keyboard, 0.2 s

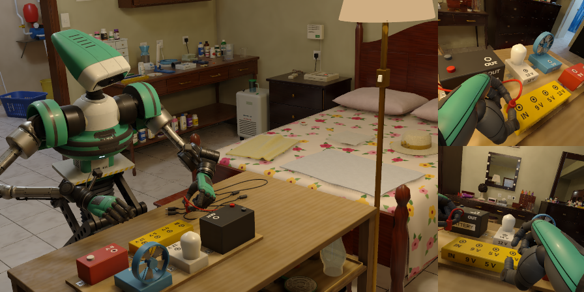R -309 721 1527, 70 72 -2, 52 -52 -68, 12, tips 17 28 106, 18 66 108, 6 43 74, -10 40 66, -21 39 60. L -140 728 1603, -61 70 -36, -50 1 86, 3, tips 17 -34 107, 18 -58 109, 6 -45 62, -10 -43 55, -22 -42 50. Camera 815, -1 31 95, 100 5 0

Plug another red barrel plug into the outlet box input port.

L> x3
